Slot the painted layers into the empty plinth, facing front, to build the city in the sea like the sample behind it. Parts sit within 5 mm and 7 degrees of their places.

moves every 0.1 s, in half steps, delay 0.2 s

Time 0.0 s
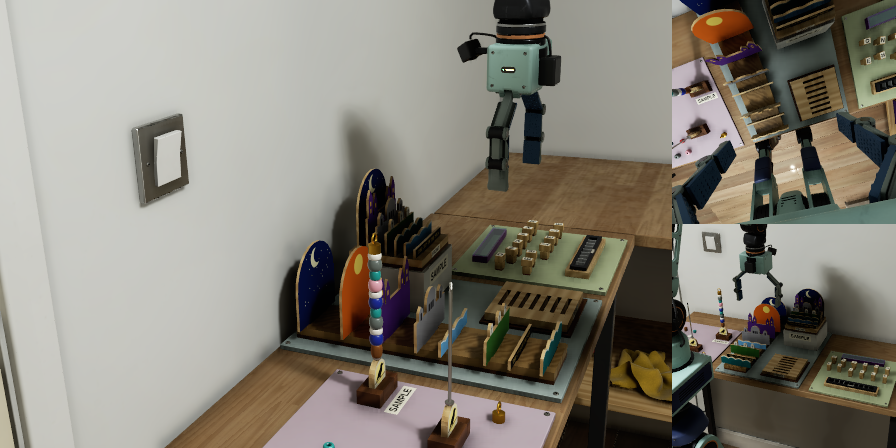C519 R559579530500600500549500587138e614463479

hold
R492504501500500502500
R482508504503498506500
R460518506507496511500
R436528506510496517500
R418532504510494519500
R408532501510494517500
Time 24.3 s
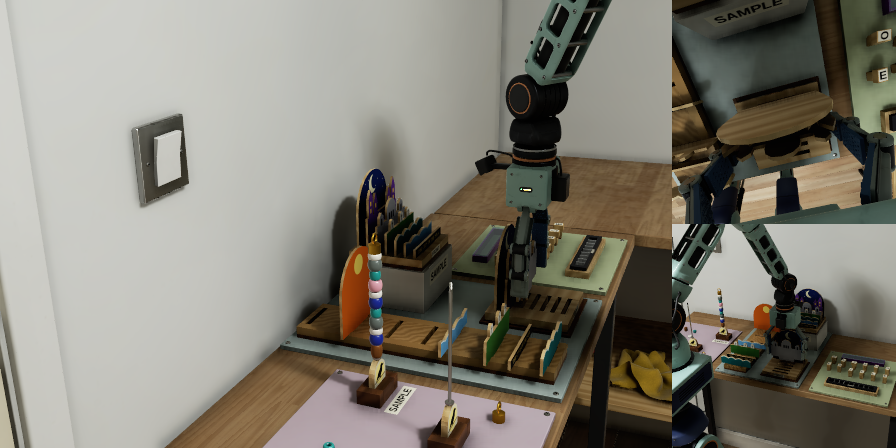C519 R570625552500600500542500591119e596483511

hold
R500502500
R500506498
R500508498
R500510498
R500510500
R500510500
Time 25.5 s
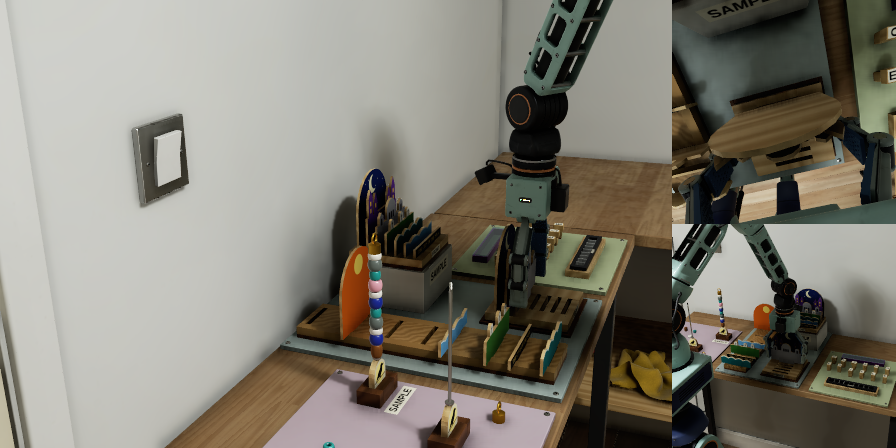C519 R570629552500600500543500590119e595485513

hold
hold
R500500500500500500510
hold
R500500500500500500511
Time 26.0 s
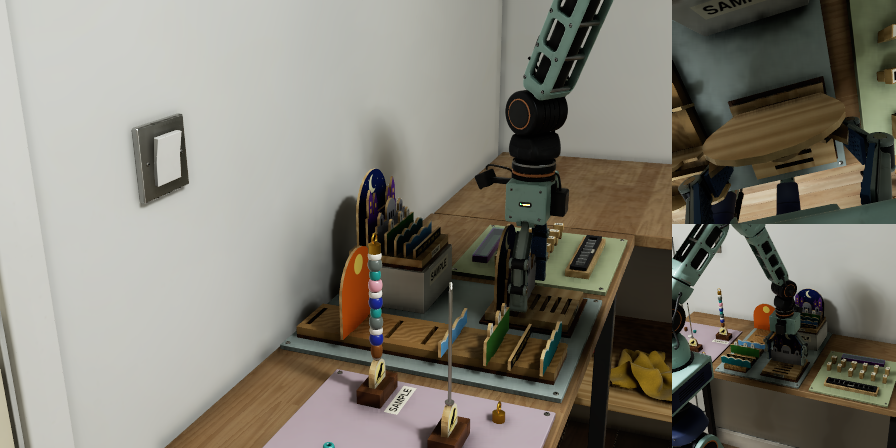C519 R570631552500600500543500591119e595486514

hold
R500492500500500500508
R502480502
R506460499
R511440493
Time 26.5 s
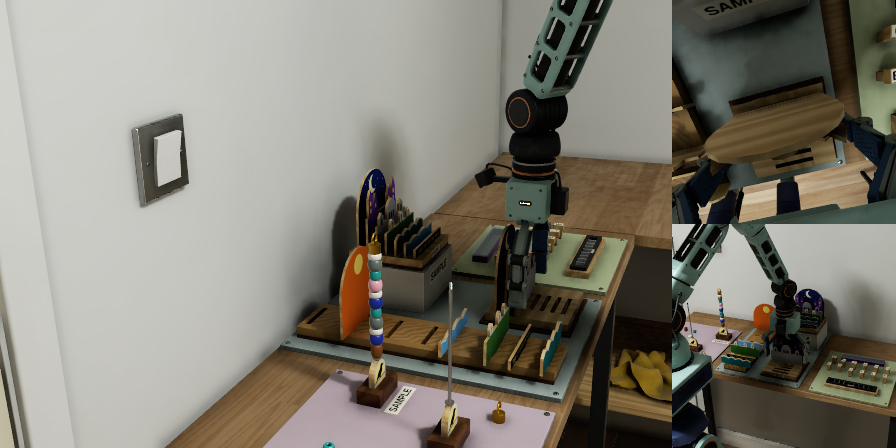C519 R570629552500600500542500591138e595485513

R510434481
R503444464
R488456441
R474468420
R463482409500502500500
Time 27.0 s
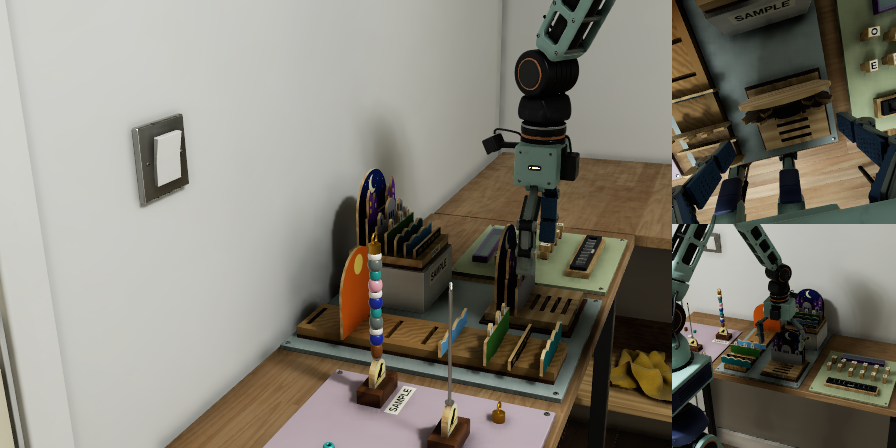C519 R571614544500600500543500590138e602474501

R455496408
R451512410
R450526418
R452538436
R460546460
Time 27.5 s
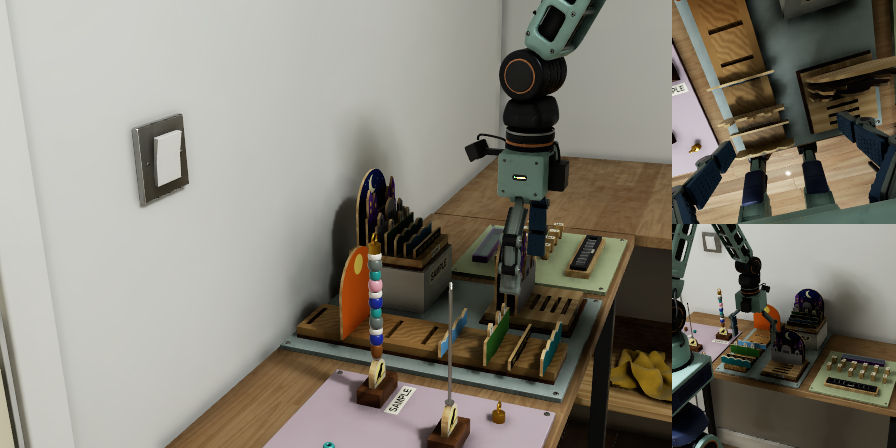C519 R559614519500600501544499590138e597471488

R470546479
R483536492
R494520499
hold
hold
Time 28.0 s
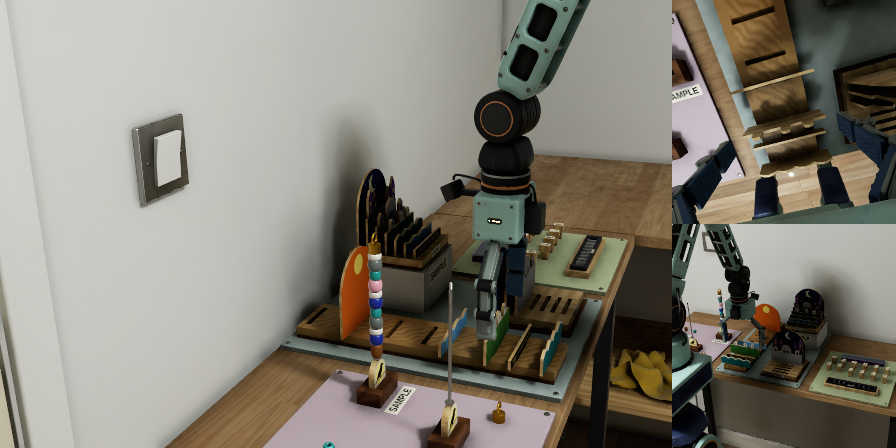C519 R553624513500600500543500590138e587477489

R502500500
hold
R500508500
R498520500
R498530500
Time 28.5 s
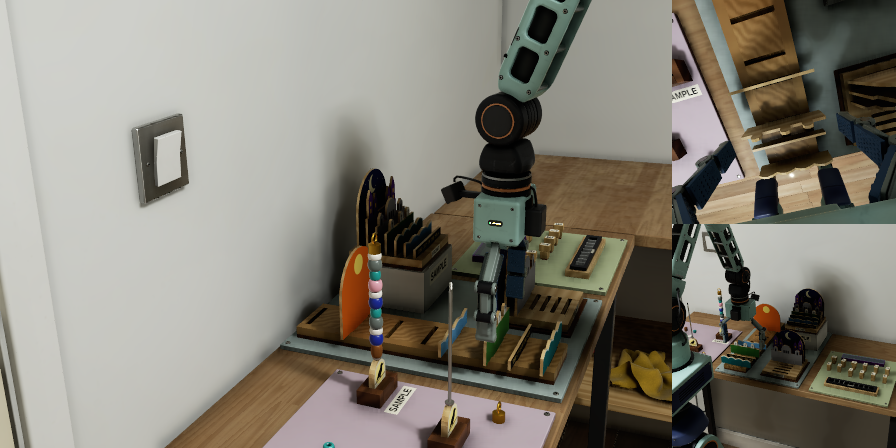C519 R553625514500600500543500590138e587478490

R500530500
R502524500
R500514500
R500506500
R500502500
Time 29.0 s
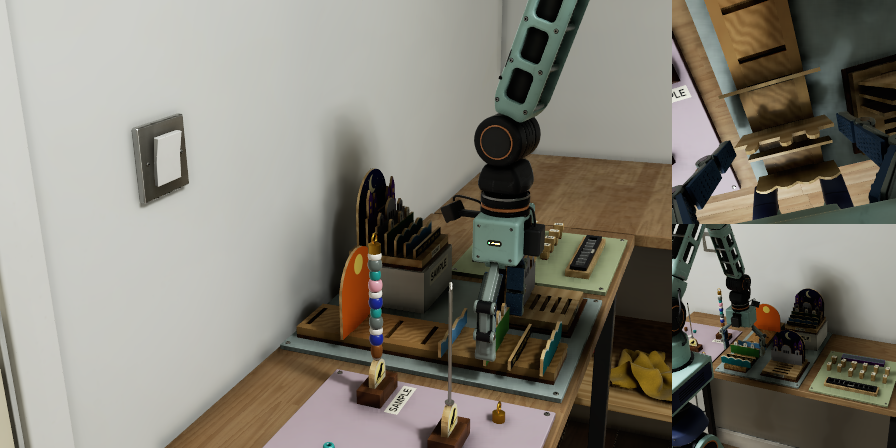C519 R553632514500600500543500590138e582482493

hold
R500500500500498500473
hold
hold
hold
hold
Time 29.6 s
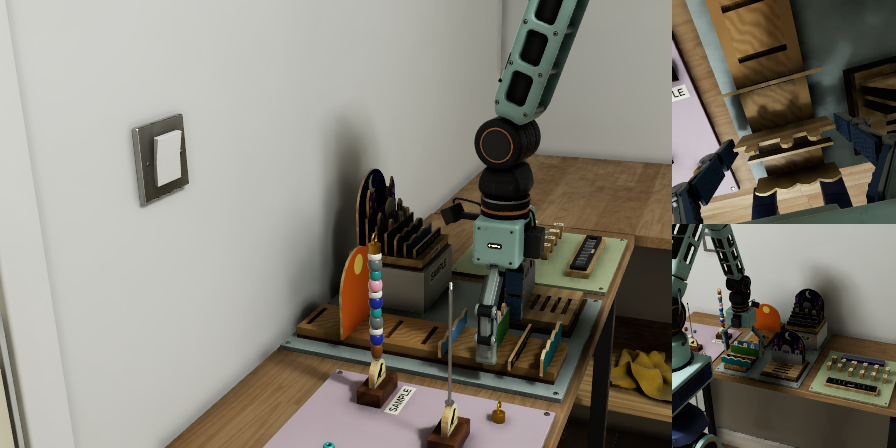C519 R553632514500600500543500590122e582482493

hold
R500498500500500500491
R500488500
R500476500
R500464500
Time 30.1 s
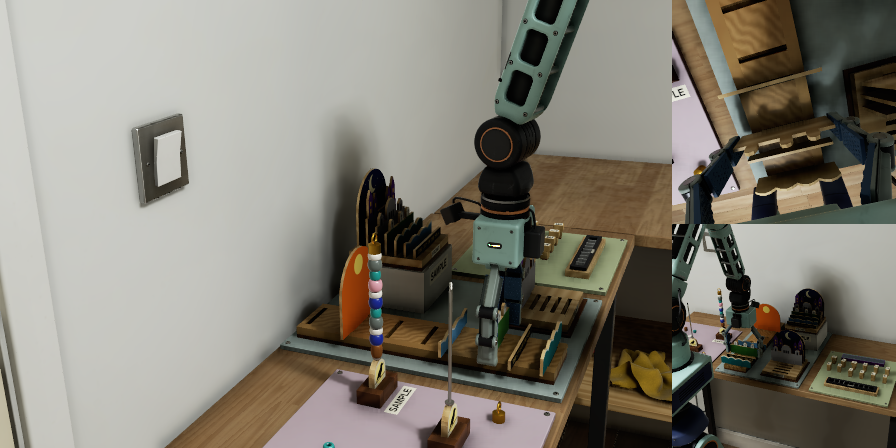C519 R553631514500600500543500590119e583481493

R502456502
R511448511e532470477
R526446522e540468482
R542450540e550472497
R556456559e551478509
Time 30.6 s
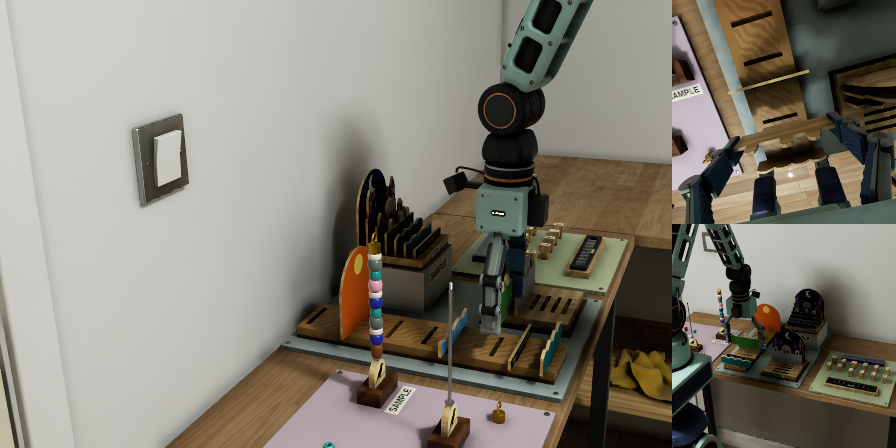C519 R555618516499600500543500591119e592474488

R557472573e540490522
R552488581e525502534
R546502586e514510543
R544514584502500498500
R535526571
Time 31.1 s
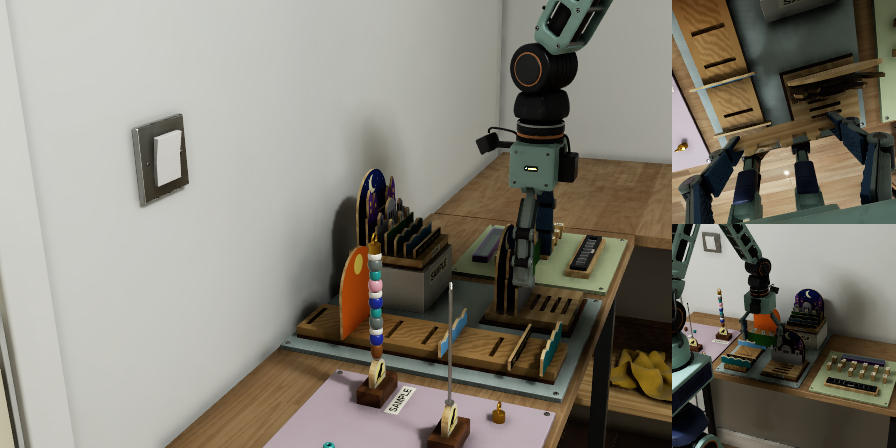C519 R569612536499600499542501591119e602472495

R523534554
R510546537
R500552522
R495544513
R494528505
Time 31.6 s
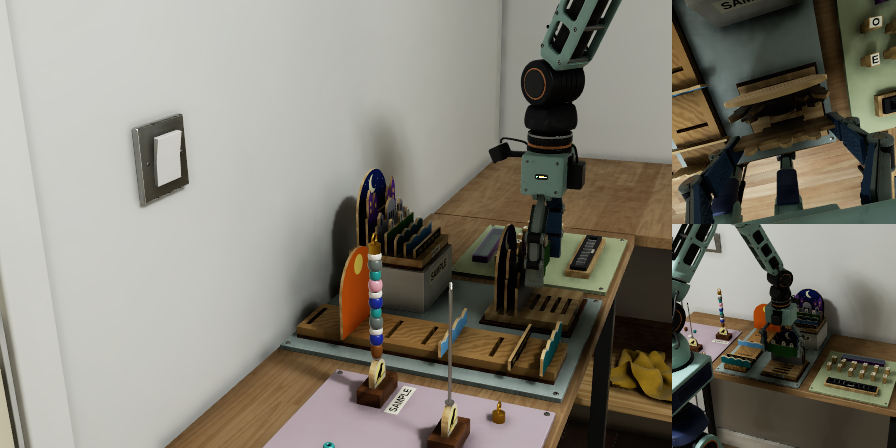C519 R575621549500600500543500590119e600478506

R496512500
hold
hold
hold
hold
R500502500
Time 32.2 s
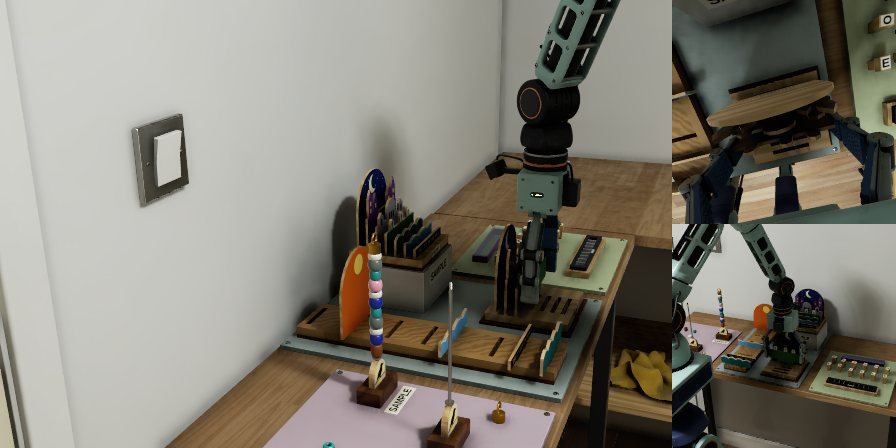C519 R574626550500600500542500591119e597482510

R500506502
R500510502
R500510500
R500510498
R500510500
R500510500
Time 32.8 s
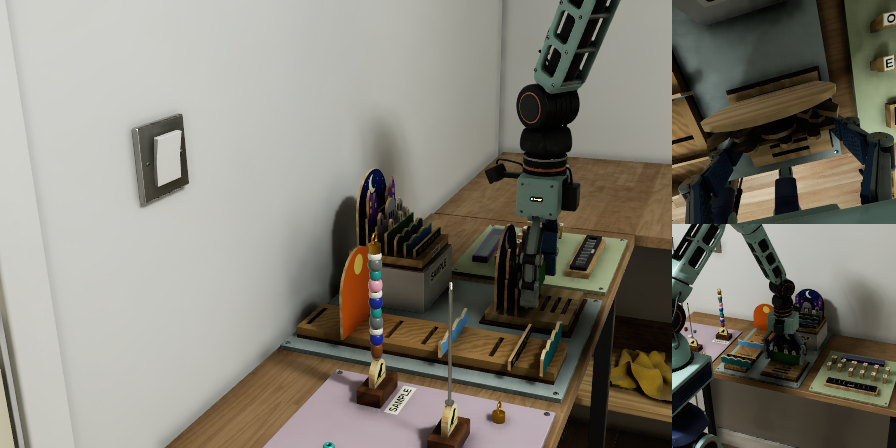C519 R574629550500600500542500591119e596483512

R500510500
R502510500
R500508500
R500504500
R500502500
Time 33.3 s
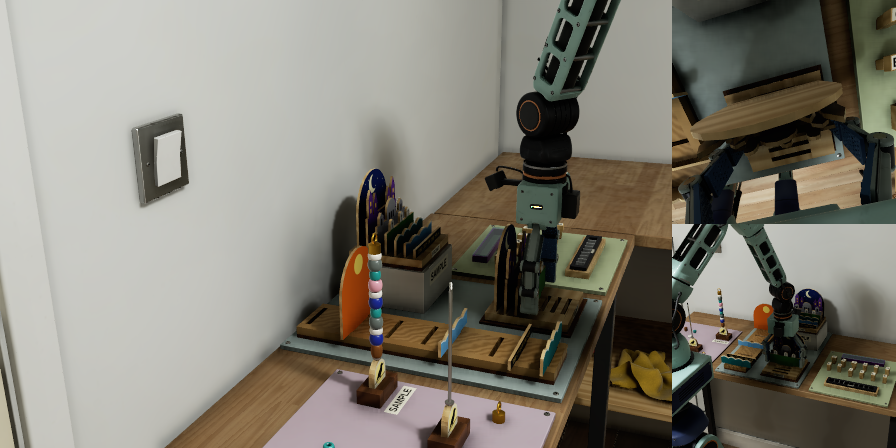C519 R574631550500600500542500591119e595485513

hold
hold
hold
hold
hold
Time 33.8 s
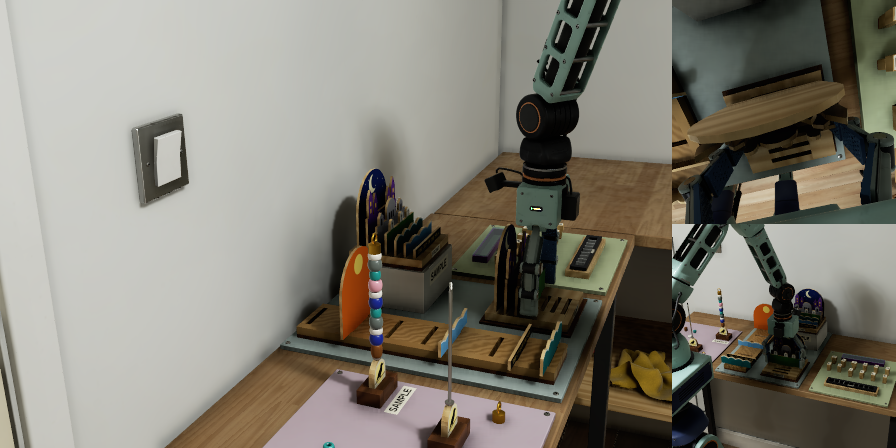C519 R574632550500600500542500591119e595485513

R500500500500500500510
hold
R500500500500500500509
hold
R500498500500500500508
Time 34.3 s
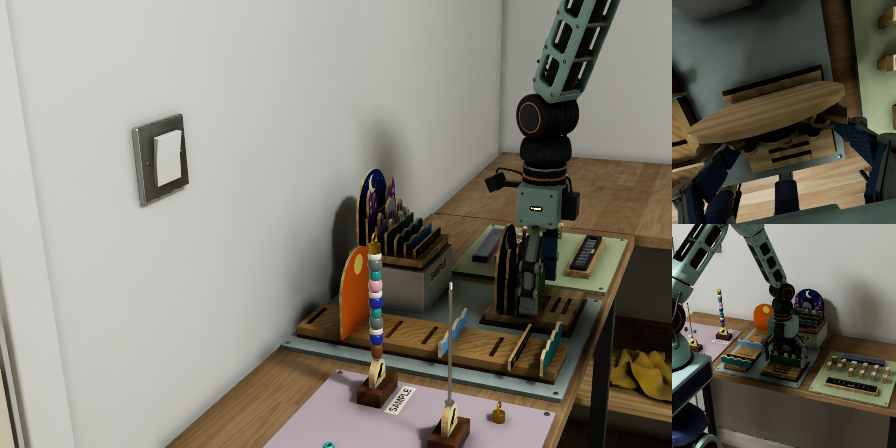C519 R574632550500600500542500591130e595485513

R502488500
R502474500
R504456496
R503440492
R504442476
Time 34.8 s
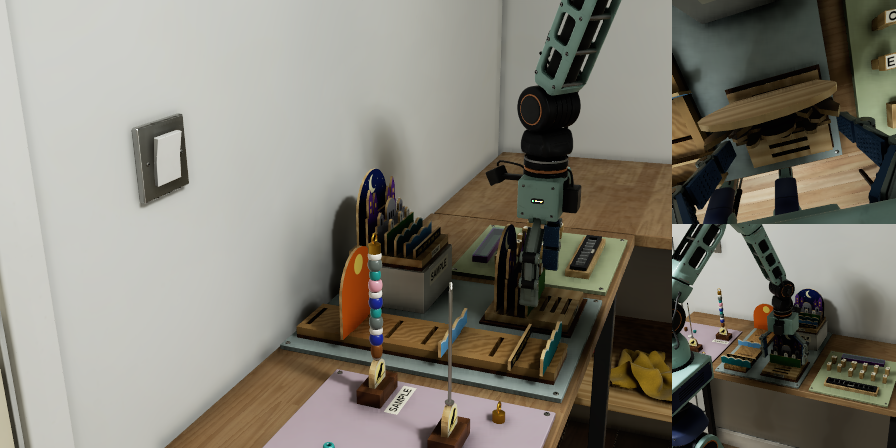C519 R574626550500600501543500591138e597481510

R500454456
R494466432
R490474415498502500500
R487486403
R485498403
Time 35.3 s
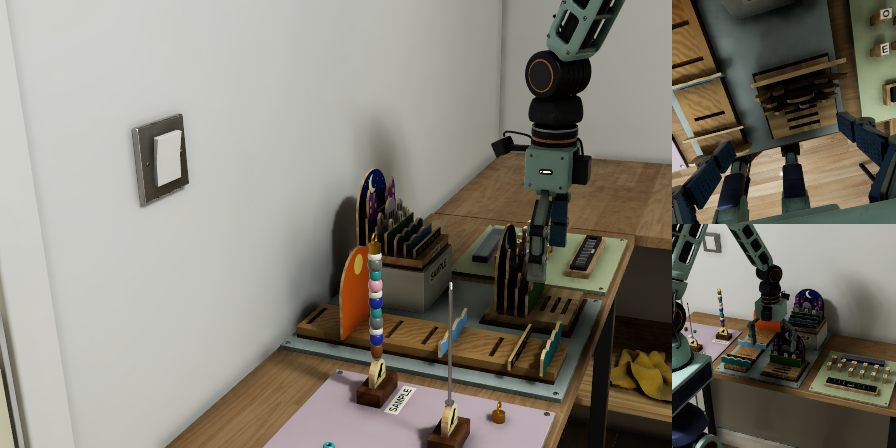C519 R574614535500600500543500590138e603471496

R485514403
R485526409
R489536425
R491542443
R495538464
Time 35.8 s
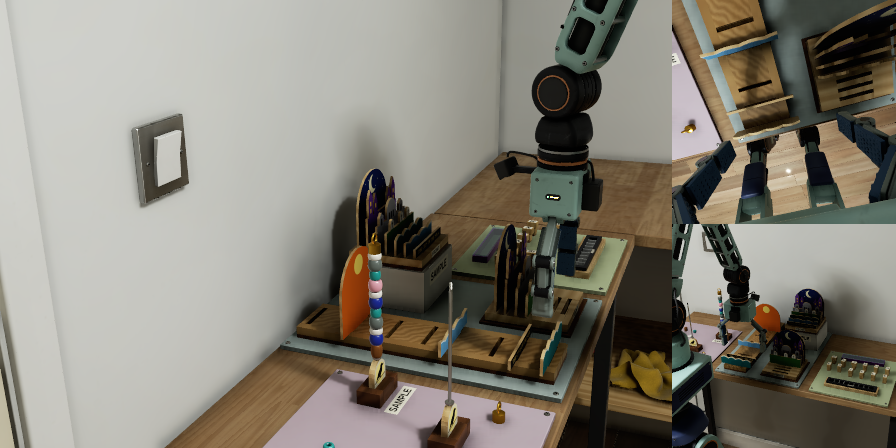C519 R570619510500600501543499590138e599470486

R498526484
R499514494
R500504500
hold
hold
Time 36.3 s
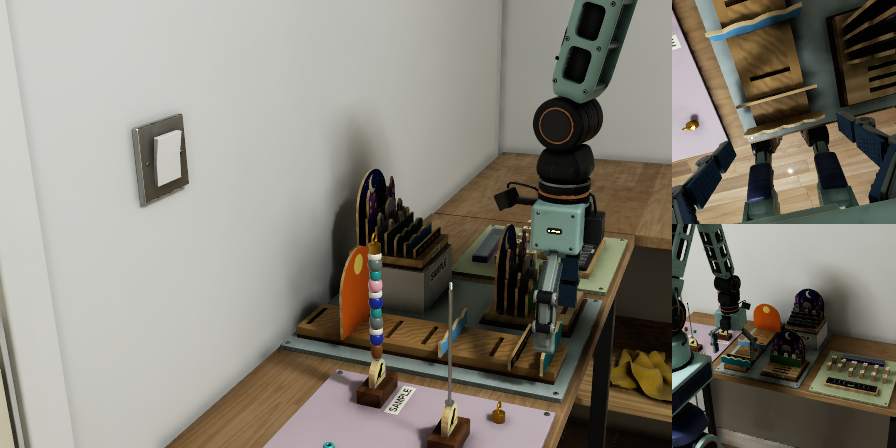C519 R569625505500600500543500590138e593473487

R500514500
R500528500
R498530500
R498526500
R500518500
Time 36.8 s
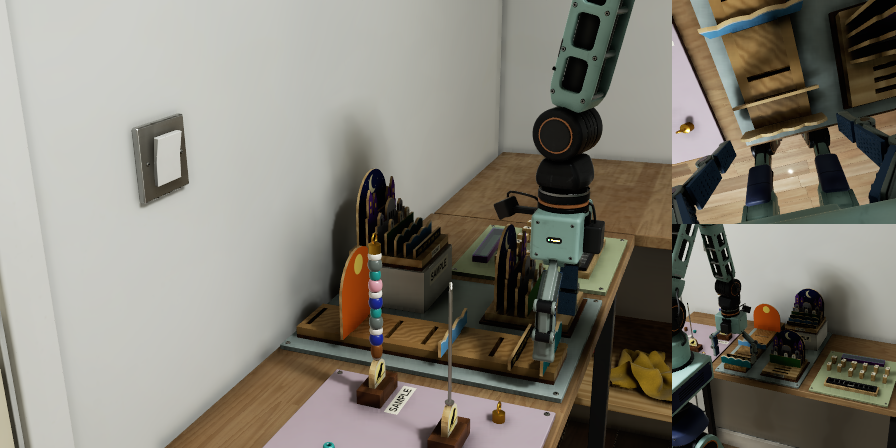C519 R569629506500600500543500590138e590476490

R500510500
R500506500
hold
hold
R500498500500500500473
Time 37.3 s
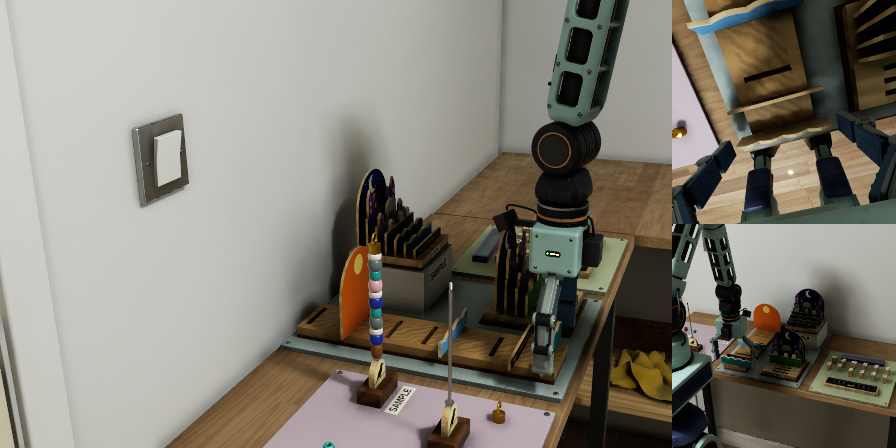C519 R569632506500600500543500590138e587478492

hold
hold
hold
hold
hold
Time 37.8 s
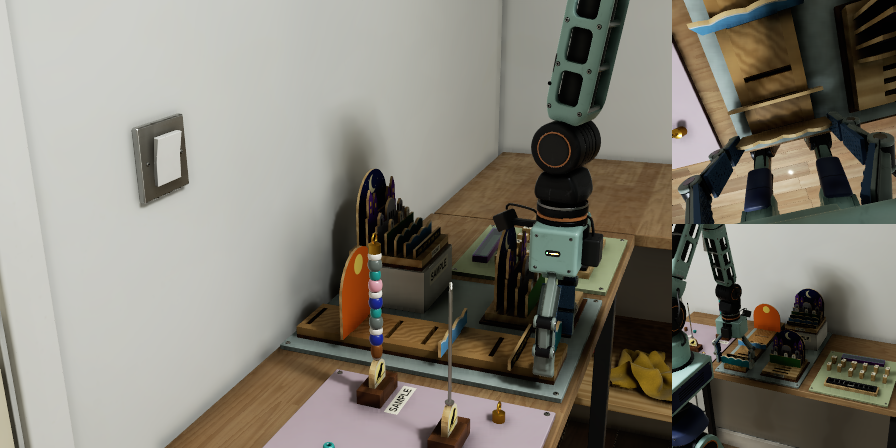C519 R569632506500600500543500590119e587478492

R500498500500500500491
R500490500
R500478500
R502464500
R502454504
R506448518
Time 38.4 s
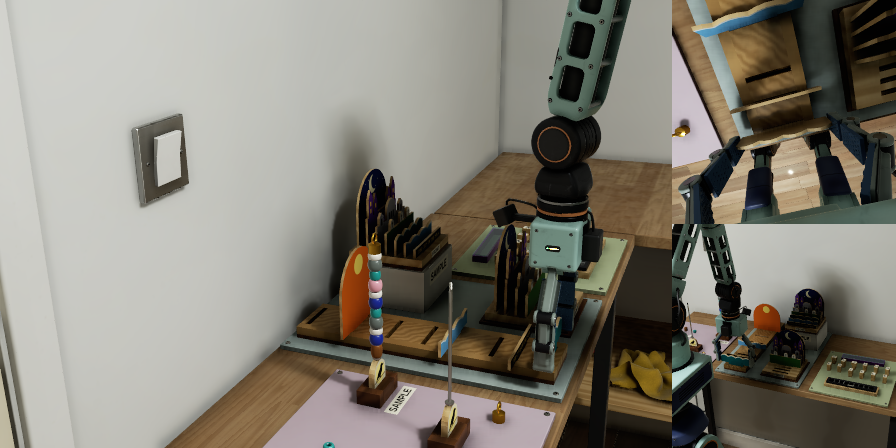C519 R569629506500600500543500590119e591474489

R510448537
R516460561
R520474582
R521490594
R524502600
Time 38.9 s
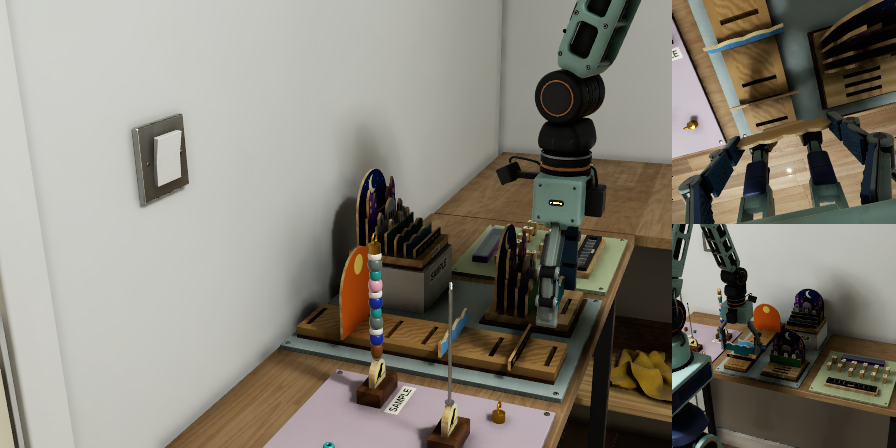C519 R572617513500600500543500590119e601469487

R524516600
R519528595
R511536577
R505542556
R501536532502498500500
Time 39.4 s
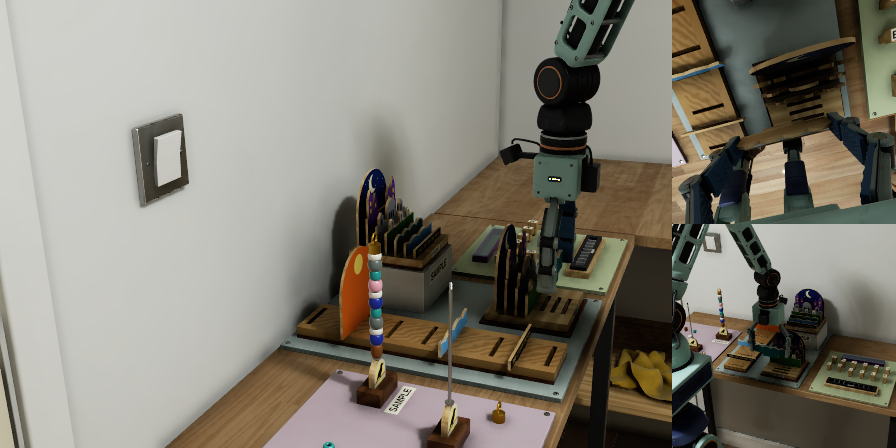C519 R577619540500600499543501590119e603474502

R497526514
R496512504
R498504500
hold
hold
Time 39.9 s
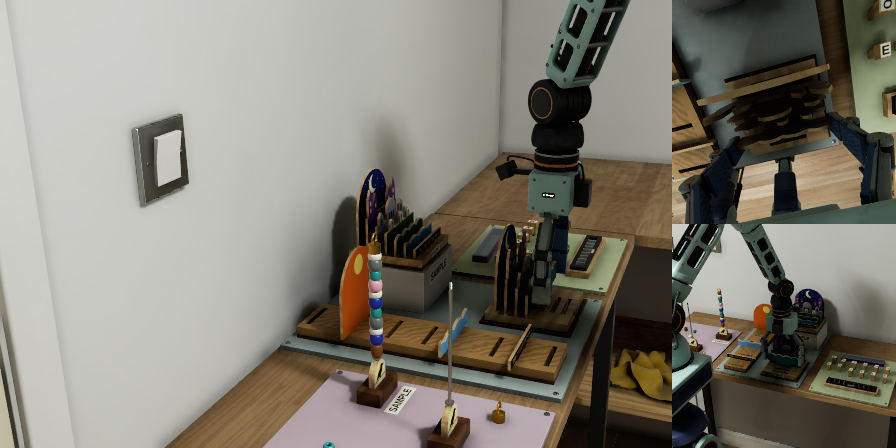C519 R578627549500600500542500591119e600481511

hold
R498504500500502500500
R498508500
R498510500500502500500
R500510502
R500510502
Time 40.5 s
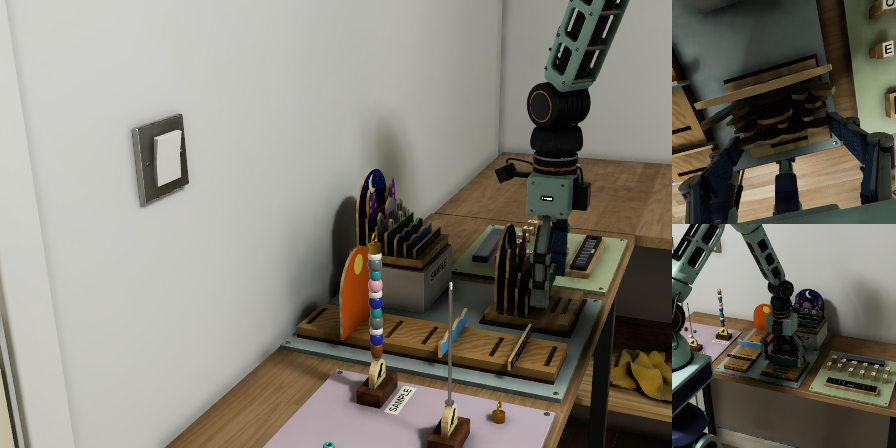C519 R577628548500600500543500590119e599482512

R500510500
R500510498
R500512500
R500510500
R500508500
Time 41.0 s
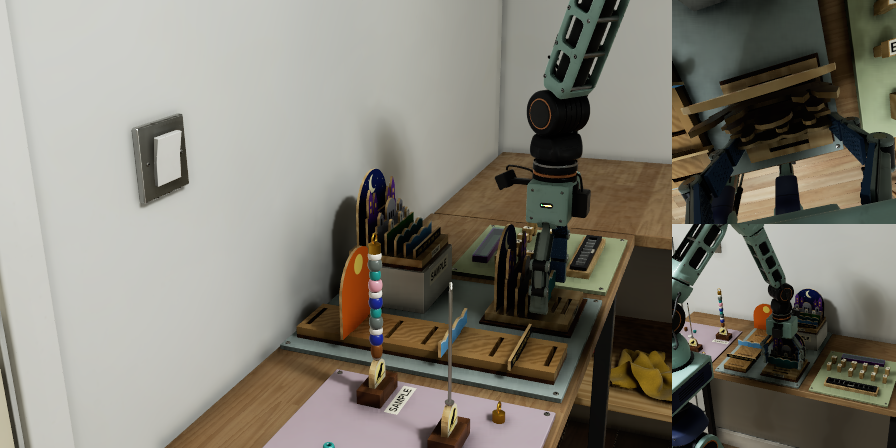C519 R577631549500600500544500590119e598484513

hold
hold
hold
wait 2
R500502500500500500510
hold
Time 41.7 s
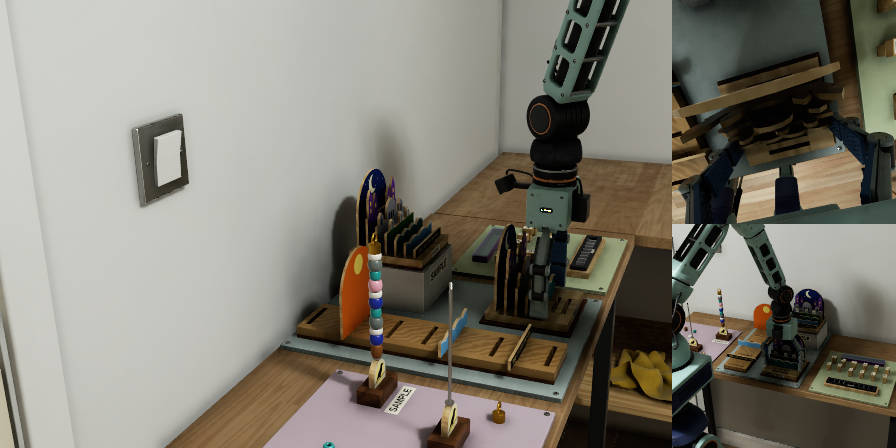C519 R577632549500600500544500590119e597484514

R500500500500500500508
hold
R500498500500500500508
R500490500
R500478498
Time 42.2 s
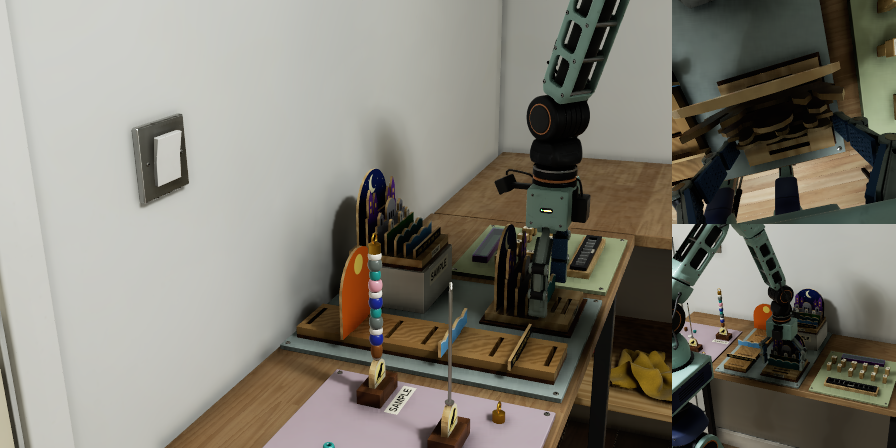C519 R577632549500600500544500590131e597484514

R499460490
R496446480
R486442459
R474446440
R461458427
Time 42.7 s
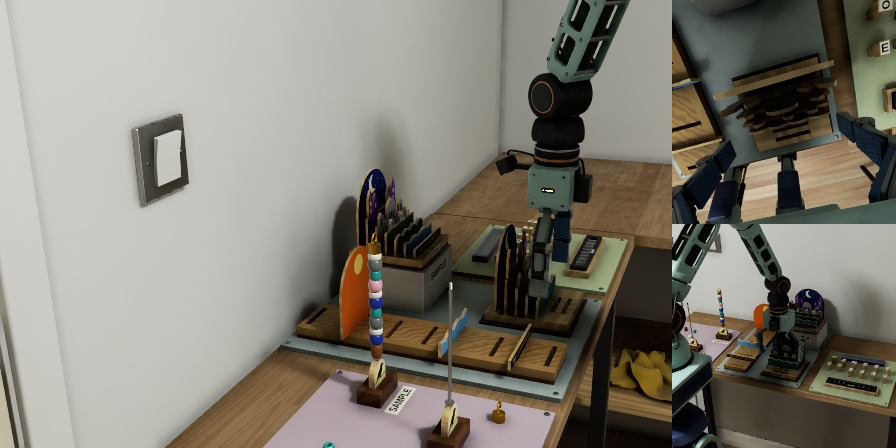C519 R576621544500600500544500590138e601476505

R452468422
R444478421
R436488424498498500500
R432500438
R429508455
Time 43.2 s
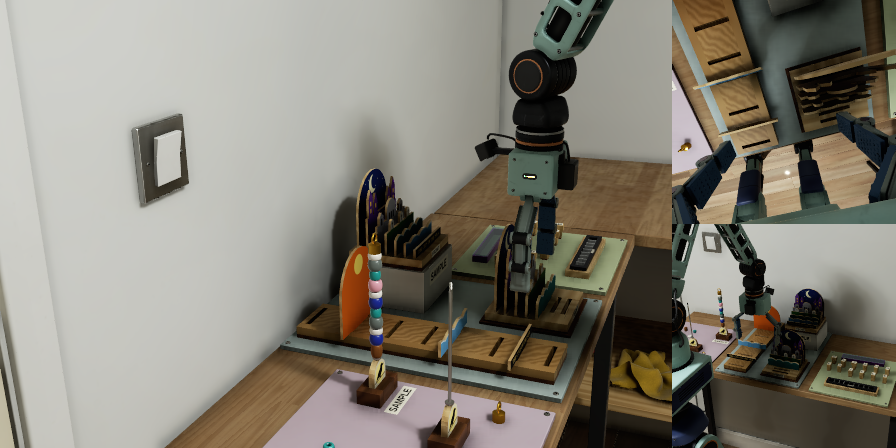C519 R563613523500600500543500590138e599471489

R428520479
R424530499
R433540512
R448544519
R467536517
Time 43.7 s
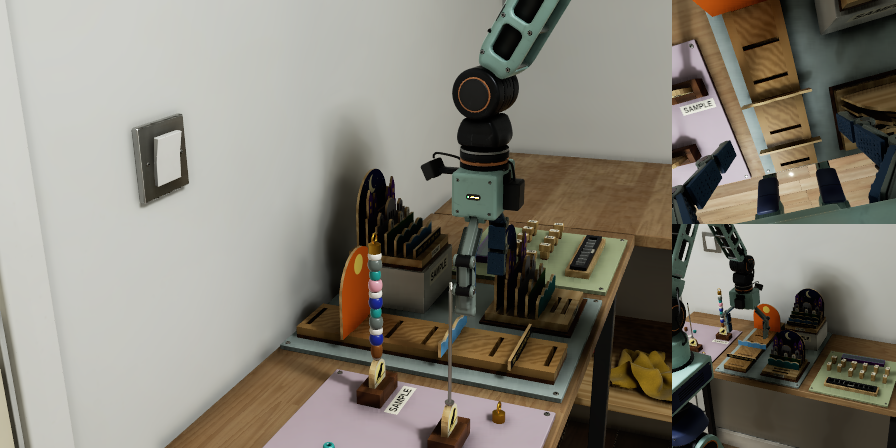C519 R544618518501600500543500590138e588476488

R485526509
R496514502
hold
hold
hold
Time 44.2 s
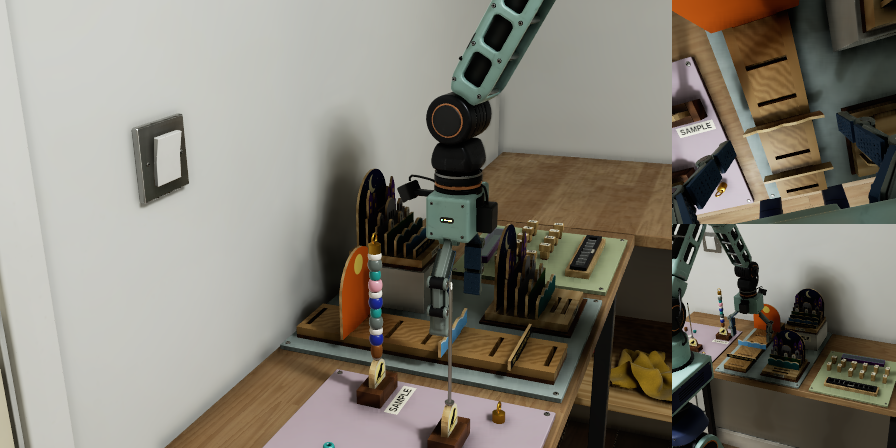C519 R538625520500600499543500590138e580484493

R500514500
R498526500
R498530500
R500526500
R500518500
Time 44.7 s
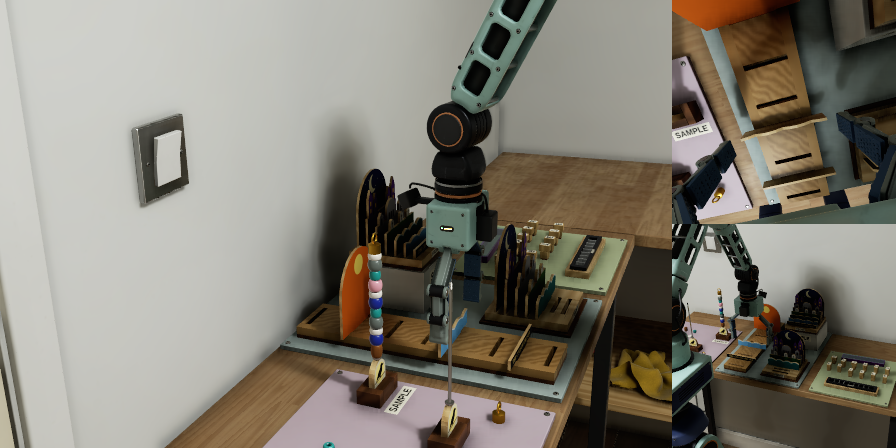C519 R538629520500600500543500590138e578485494

R500510500
R500504500
hold
hold
R500500500502500500473
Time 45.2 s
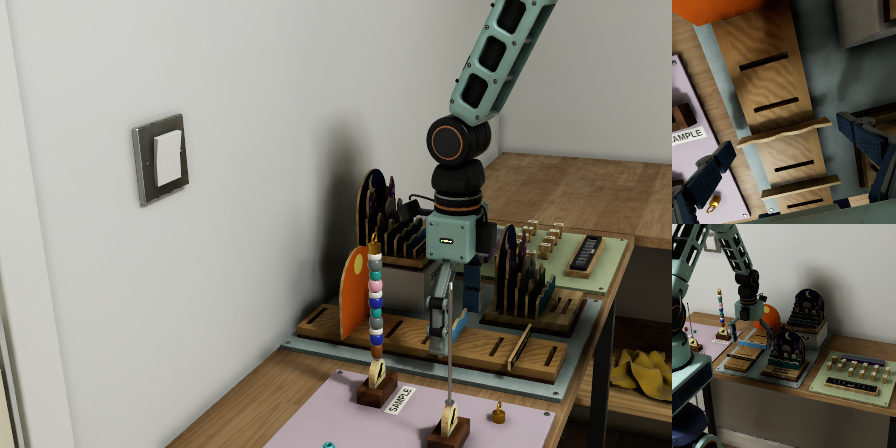C519 R538632521500600500543500590138e576488495

hold
hold
hold
hold
hold
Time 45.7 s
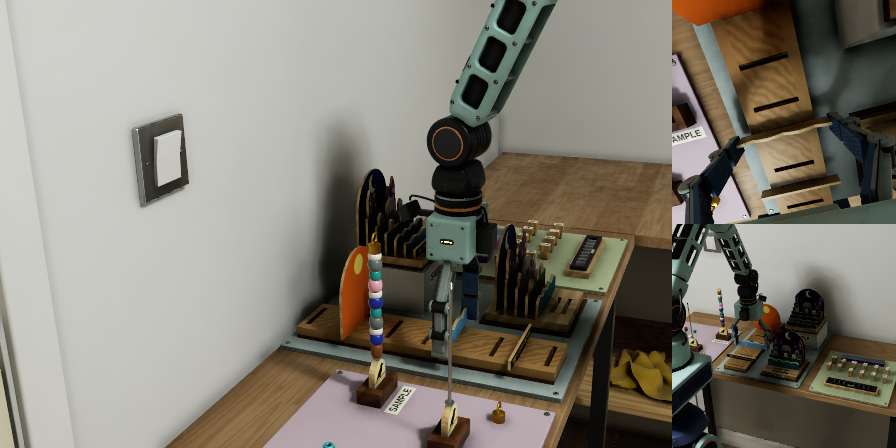C519 R538632521500600500543500590119e576488494

R500498500
R500488500
R500476500
R500464500
R504454500
R520442496
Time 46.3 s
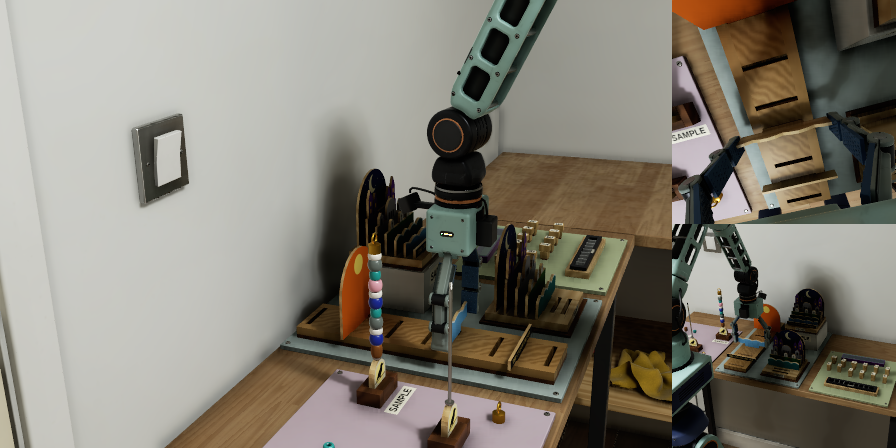C519 R538628520500600501543500590119e579485493

R539436492
R564442492
R582454496
R590474512
R589492530
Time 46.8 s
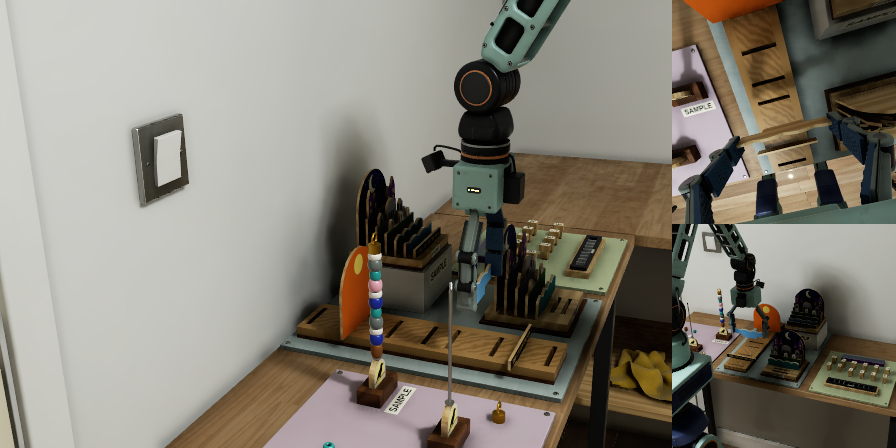C519 R551612519499600501543500590119e594472487

R587508552
R579518569
R572530576
R562538578
R547548570
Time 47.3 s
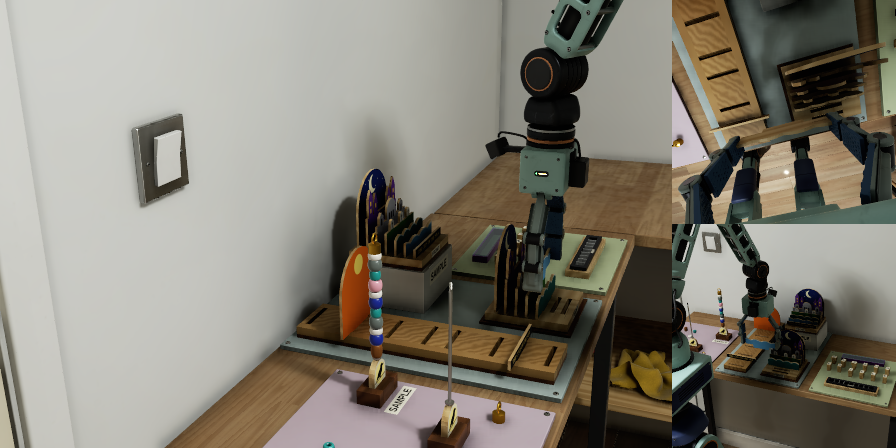C519 R574615534499600500543500590119e603471496

R532552557
R516544537
R504528518e484520520
R499514506
R500504500
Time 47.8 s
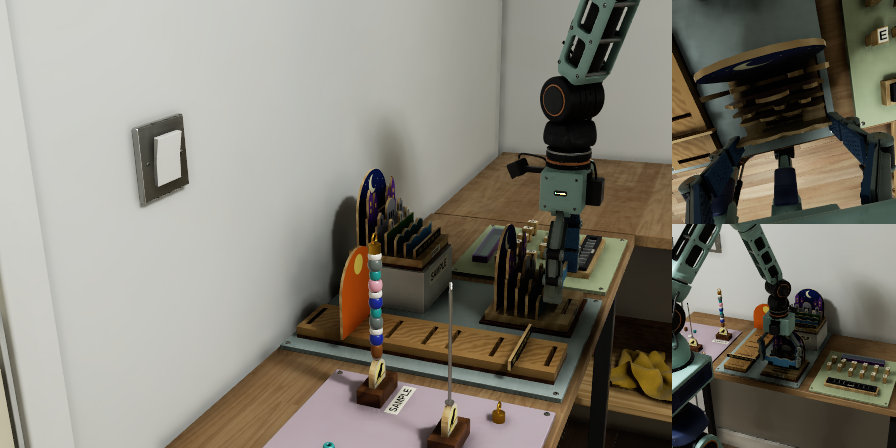C519 R581626547500600500543500590119e601480510

hold
hold
hold
R498504500
R498506500
R498510500
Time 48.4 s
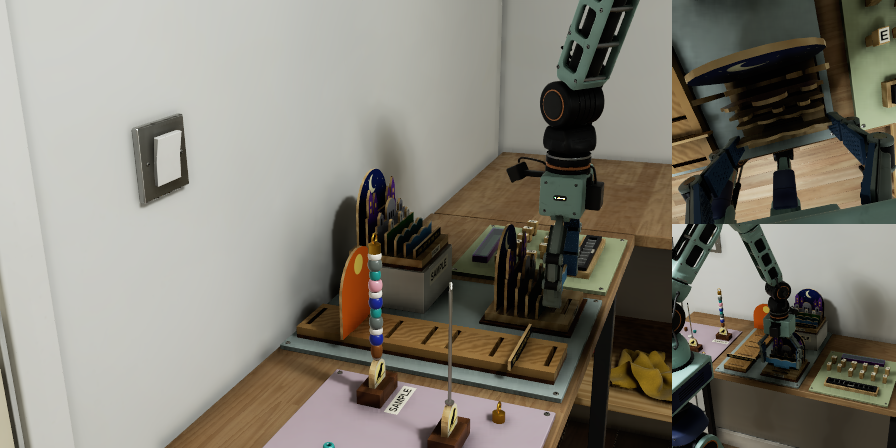C519 R581627547500600500543500590119e600480510

R500510500
R500510500
R500510500
R500510500
R500510500
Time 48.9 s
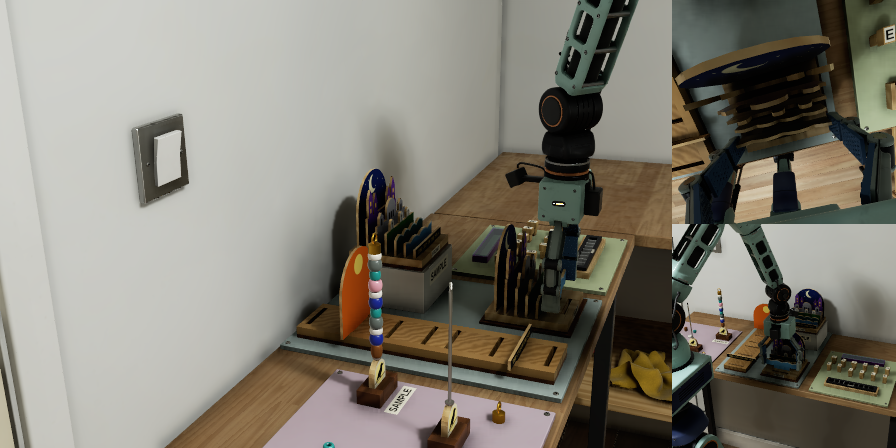C519 R581630547500600500543500590119e599482512

R500510500
R500510500
hold
hold
hold
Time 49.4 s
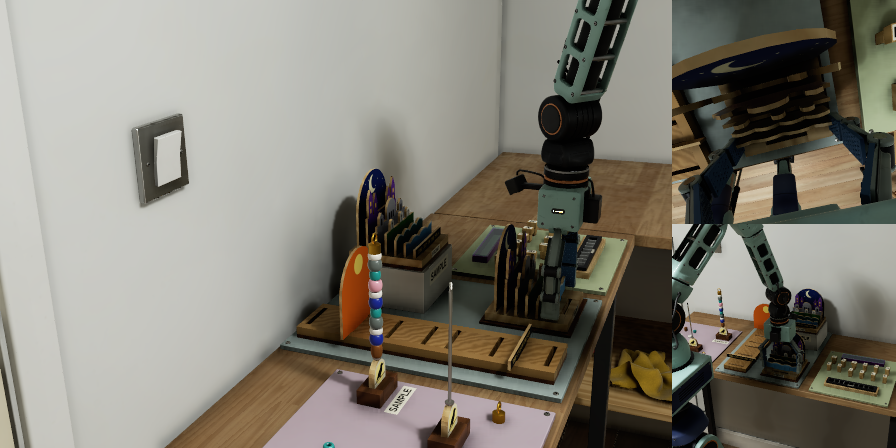C519 R581632547500600500543500590119e598483513

R500500498500500500510
hold
R500500500500500500510
hold
R500492500500500500508
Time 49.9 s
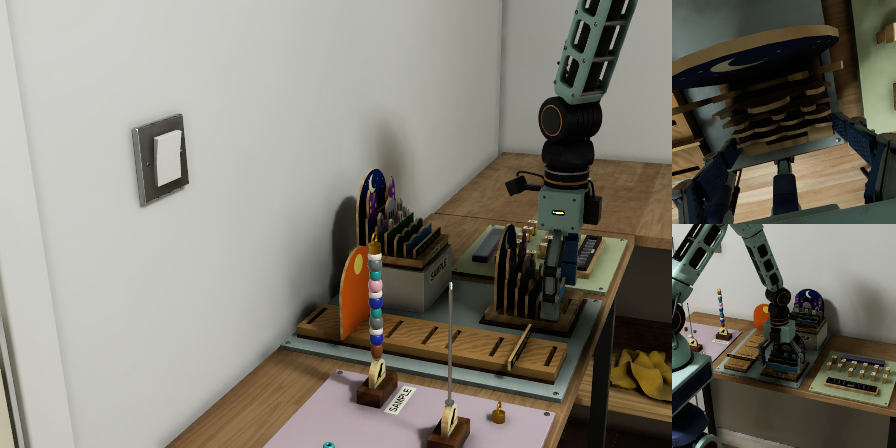C519 R581632547500600500543500590130e598483513

R500480498
R497466490
R492454479
R480450460
R468456439
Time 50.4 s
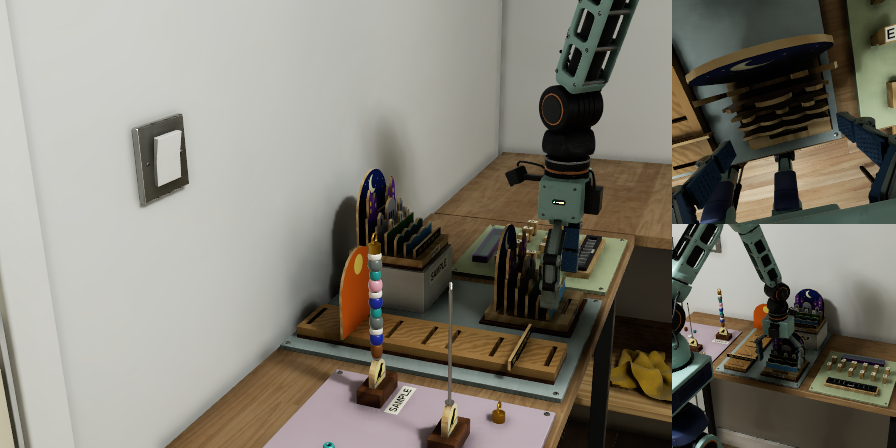C519 R580625544500600501543500590138e601478508

R457466426
R450476418
R448488415
R448502415
R453518424498500500500
